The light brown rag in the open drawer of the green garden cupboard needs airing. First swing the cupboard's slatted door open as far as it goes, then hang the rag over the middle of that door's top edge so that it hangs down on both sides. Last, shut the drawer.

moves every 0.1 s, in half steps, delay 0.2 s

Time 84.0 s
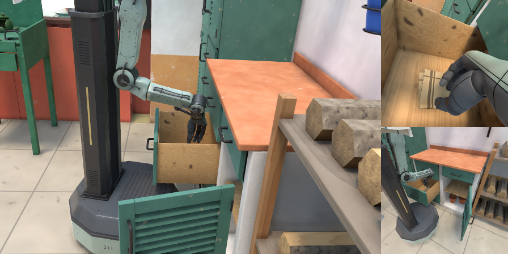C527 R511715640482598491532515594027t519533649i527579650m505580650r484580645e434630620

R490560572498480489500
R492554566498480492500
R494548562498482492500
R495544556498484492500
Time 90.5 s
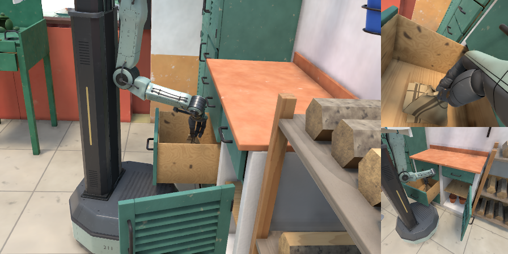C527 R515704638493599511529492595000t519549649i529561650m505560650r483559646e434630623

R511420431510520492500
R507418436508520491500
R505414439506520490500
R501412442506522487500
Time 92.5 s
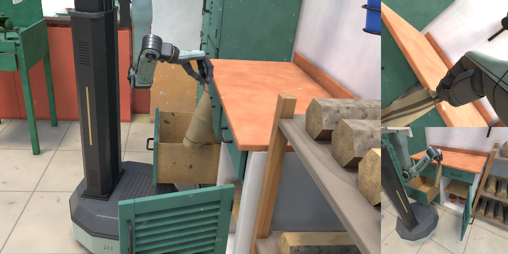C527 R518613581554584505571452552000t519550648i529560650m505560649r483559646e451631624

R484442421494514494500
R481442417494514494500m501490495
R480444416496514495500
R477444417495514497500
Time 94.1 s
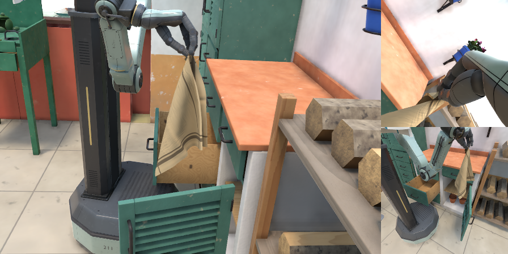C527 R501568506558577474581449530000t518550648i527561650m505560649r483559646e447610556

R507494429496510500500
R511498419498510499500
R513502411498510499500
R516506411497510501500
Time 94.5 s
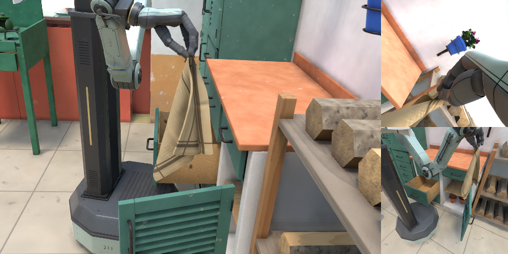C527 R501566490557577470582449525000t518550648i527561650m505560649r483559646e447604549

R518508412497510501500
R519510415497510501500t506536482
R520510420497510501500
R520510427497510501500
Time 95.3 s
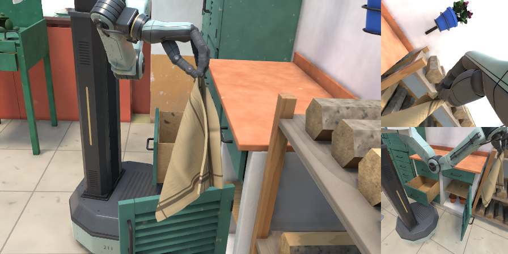C527 R508569456552577462585450515000t518551648i527562651m505560649r483559646e451590537

hold
hold
R502500501
hold
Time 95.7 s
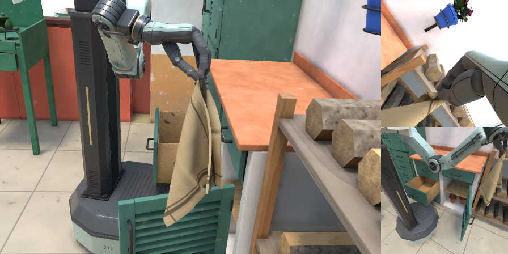C527 R508569454552576461585450515000t518551648i527562651m505560649r483559646e452589536

hold
hold
hold
hold
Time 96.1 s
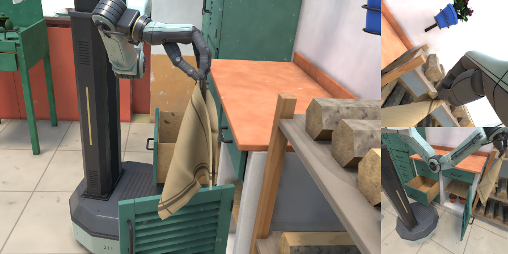C527 R508569454552576461585450515000t518551648i527562651m505560649r483559646e452589536

hold
hold
hold
hold
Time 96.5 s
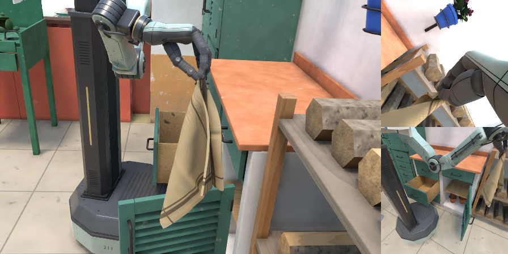C527 R508569454552576461585450515000t518551648i527562651m505560649r483559646e452589536

hold
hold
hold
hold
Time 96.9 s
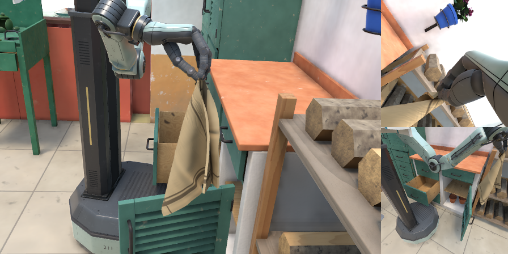C527 R508569454552576461585450515000t518551648i527562651m505560649r483559646e452589536

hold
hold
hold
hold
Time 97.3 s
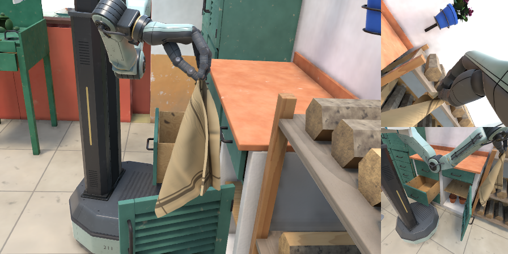C527 R508569454552576461585450515000t518551648i527562651m505560649r483559646e452589536

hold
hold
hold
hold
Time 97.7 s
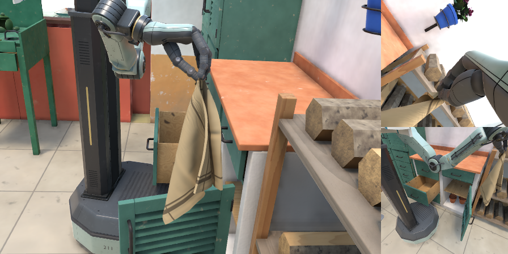C527 R508569454552576461585450515000t518551648i527562651m505560649r483559646e452589536

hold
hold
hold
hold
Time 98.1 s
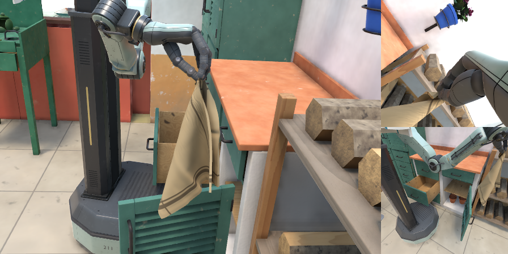C527 R508569454552576461585450515000t518551648i527562651m505560649r483559646e452589536

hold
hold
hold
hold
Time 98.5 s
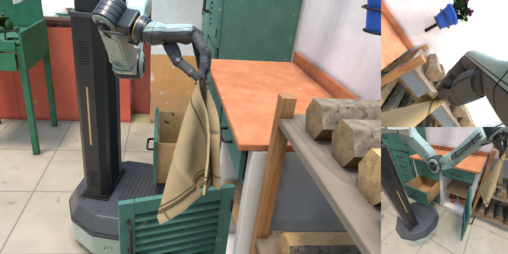C527 R508569454552576461585450515000t518551648i527562651m505560649r483559646e452589536

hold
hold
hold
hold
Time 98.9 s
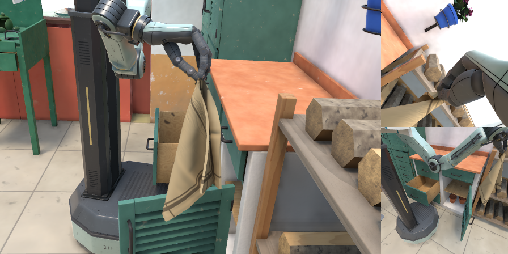C527 R508569454552576461585450515000t518551648i527562651m505560649r483559646e452589536

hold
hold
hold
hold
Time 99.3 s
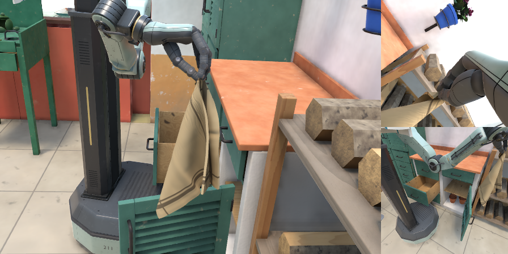C527 R508569454552576461585450515000t518551648i527562651m505560649r483559646e452589536

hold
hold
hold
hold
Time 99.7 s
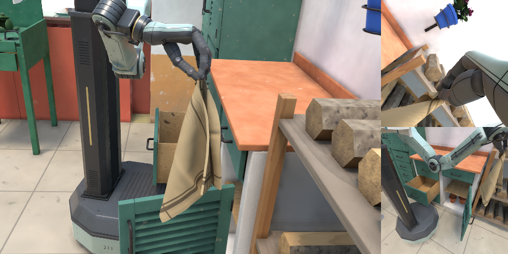C527 R508569454552576461585450515000t518551648i527562651m505560649r483559646e452589536

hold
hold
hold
R500510500500502500500
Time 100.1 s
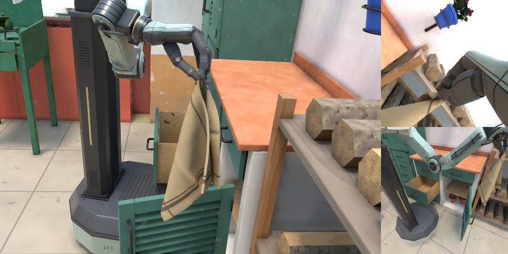C527 R508569454552576461585450515000t518551648i527562651m505560649r483559646e452589536

R500524500500504500500
R501546498501506503500
R502564497498508506500
R504582498498510506500
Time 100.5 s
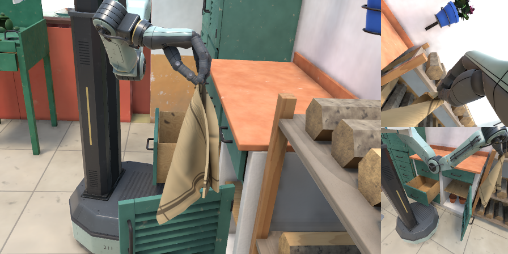C527 R508573454551577460586450513000t518551648i527562651m505560649r483559646e452591537

R504592498498512506500
R503596499499514509500
R502596501499514509500
R501596506497514508500
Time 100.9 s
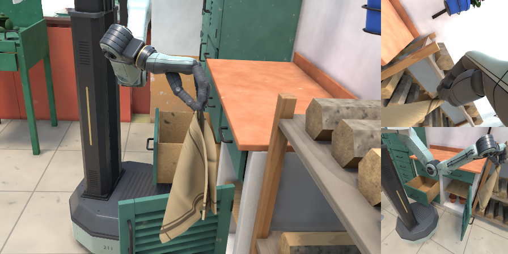C527 R509592453543579456589455507000t518551648i527562651m505560649r483559646e454600545

R500596512496514510500
R497592519496512510500
R495586527496512510500
R490572539497512508500
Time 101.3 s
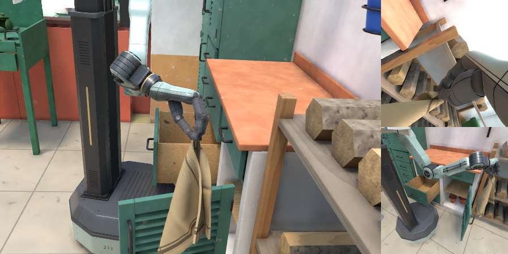C527 R508613454533581451592461498000t518551648i527562651m505560649r483559646e455610556

R486558548496512507500
R484544556496510507500
R482536562496508507500
R478532572496508507500
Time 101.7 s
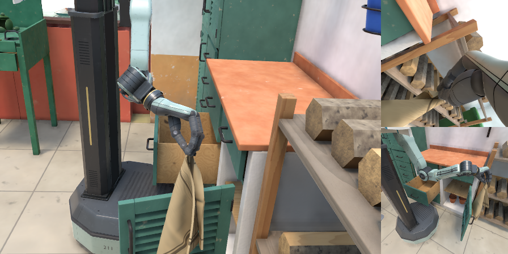C527 R505628463524581446594466491000t519551648i527562651m505560650r483559646e456619570

R476532579497510508500
R475532581497510508500
R477534578497508508500
R480542565497508508500
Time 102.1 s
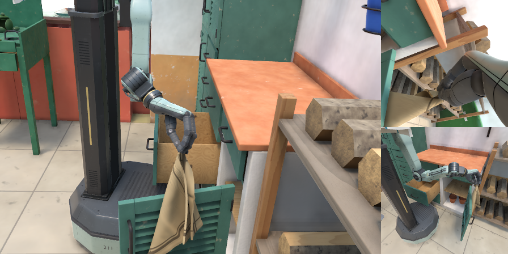C527 R500635479516580442595471485000t519551648i527562651m505560650r483559646e454627589

R484548556497506508500
R487556546497506508500
R490566539499506509500
R491576532499506509500
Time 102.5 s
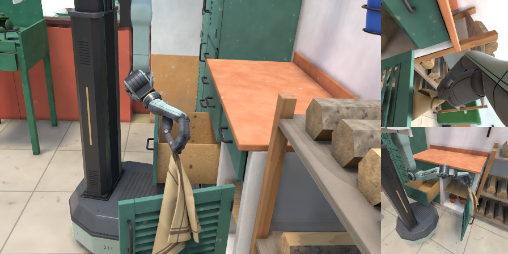C527 R495645493508579440595476481000t519551648i527562651m505560650r483559646e453631608

R495584527499508509500
R495590523498508511500
R497592517498506511500
R499590509499504509500
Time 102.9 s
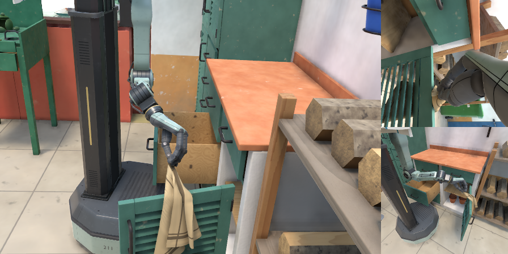C527 R493662499500579439595482476000t519551648i527562651m505560650r483559646e452632621

R501586503497504508500
R503582499497504508500
R505580496497504508500
R505580492497504508500
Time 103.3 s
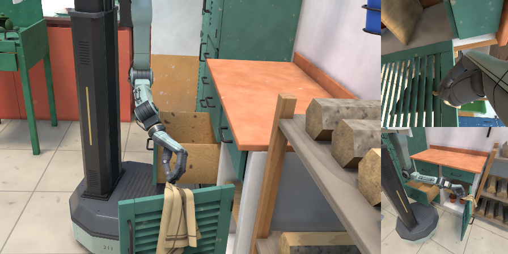C527 R493682501492578438596488473000t519551648i527562651m505560650r483559646e451631625

R506580487497504508500
R509578482497502508500
R508576479499502509500
R508566479500504507500
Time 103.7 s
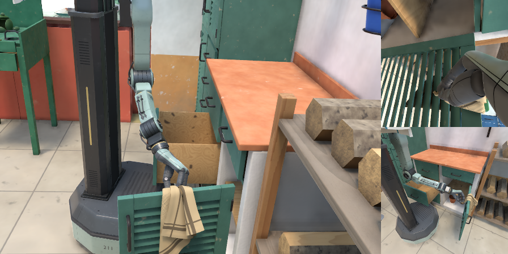C527 R494699498486576436595493470000t518551648i527562651m505560649r484558646e451632621

R510558480498504506500
R510554480498502506500
R509550478498502506500
R506540483498502506500
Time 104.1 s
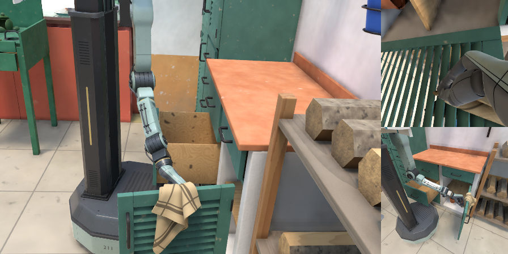C527 R495713494480574436595498468000t518552648i527562651m505560649r484557645e454631612

R505526489
R503512495501500503500
hold
hold
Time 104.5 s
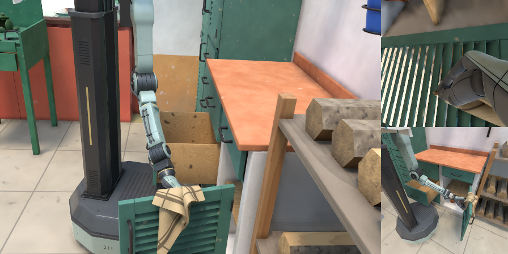C527 R496721491476572435594501467000t518552648i527562651m505560649r484558645e457630604

hold
hold
hold
hold
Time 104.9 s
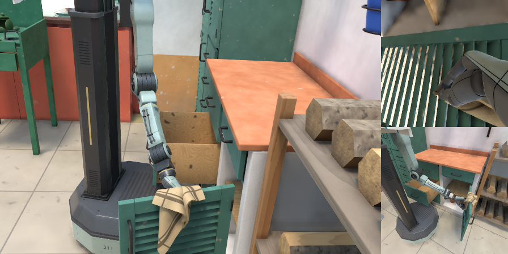C527 R497721491476572435594502467000t518552648i527562651m505560650r484558645e457630603

hold
hold
hold
hold
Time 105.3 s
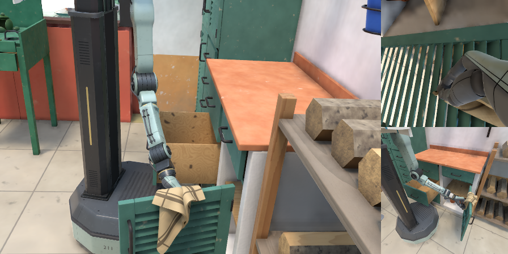C527 R497721491476572435594502467000t518552648i527562651m505560649r484558645e457630603

hold
hold
hold
hold
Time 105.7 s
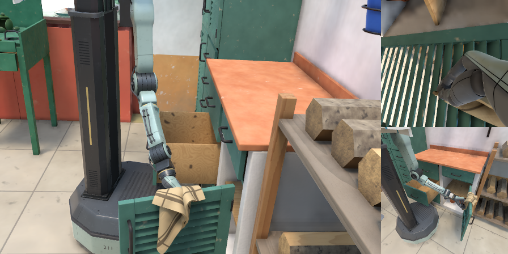C527 R497721491476572435594502467000t518552648i527562651m505560649r484558645e457630603

hold
hold
R499500502
R500500504t505528487i499482492m500494496r500504501
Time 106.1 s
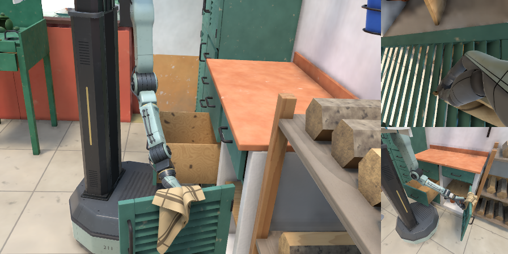C527 R497721491476572435594502467000t518552648i527562651m505560650r484558645e457630603

Rt503506496i500500499m500506499r500509500
R499500502t501485500i499514499m500513499r500520501
R498500503t500479501i497519500m501514499r500516500
R498500506501500498500t501477502i498517499m501516501r501513499
